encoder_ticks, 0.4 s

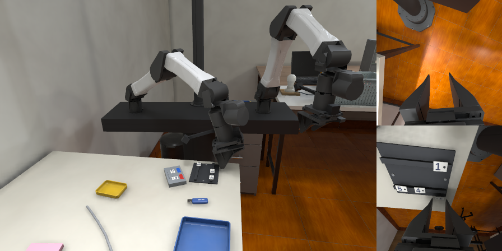R joints 48 62 50 52 79 -36, 408 104 798, 3 32 -95, -100 8 0, 30. L joints -20 15 106 59 90 1, 329 396 898, 0 -1 -100, -36 93 -1, 45. Camera 1102 73 1250, -91 -10 -41, -10 99 -3
2599,2756,2621,2641,2945,1643,30,1820,2217,3251,2723,3067,2057,45

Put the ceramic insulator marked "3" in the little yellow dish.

2599,2761,2622,2636,2945,1643,30,1820,2217,3251,2723,3067,2057,45
